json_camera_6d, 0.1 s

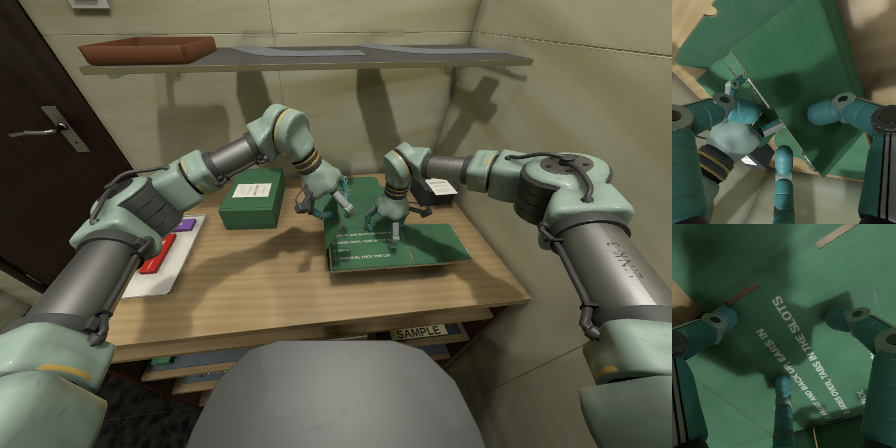R 155 29 701, -1 73 68, -82 39 -42, 88, tips 0 -54 146, 44 24 145, -45 25 146. L 16 -31 580, 47 61 64, -88 40 26, 47, tips 0 31 132, 28 -15 133, -27 -16 133. Base. Head 0 43. Camera 518, 0 -73 -68
{"right": {"position": [0.155, 0.029, 0.701], "rotation": [0.574, 0.564, -0.594, -0.819, 0.388, -0.423], "gripper": 0.088, "thumb": [0.000, -0.054, 0.146], "index": [0.044, 0.024, 0.145], "middle": [-0.045, 0.025, 0.146]}, "left": {"position": [0.016, -0.031, 0.580], "rotation": [0.089, 0.684, -0.724, -0.880, 0.395, 0.265], "gripper": 0.047, "thumb": [0.000, 0.031, 0.132], "index": [0.028, -0.015, 0.133], "middle": [-0.027, -0.016, 0.133]}, "base": [0.000, 0.000, 0.000], "head": [0.001, 0.751]}

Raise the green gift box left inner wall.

{"right": {"position": [0.156, 0.039, 0.708], "rotation": [0.573, 0.559, -0.599, -0.820, 0.392, -0.417], "gripper": 0.096, "thumb": [0.000, -0.055, 0.146], "index": [0.048, 0.028, 0.146], "middle": [-0.049, 0.028, 0.147]}, "left": {"position": [0.017, -0.051, 0.565], "rotation": [0.089, 0.685, -0.723, -0.894, 0.376, 0.246], "gripper": 0.069, "thumb": [0.000, 0.048, 0.148], "index": [0.040, -0.023, 0.145], "middle": [-0.040, -0.023, 0.145]}, "base": [0.000, 0.000, 0.000], "head": [0.001, 0.751]}
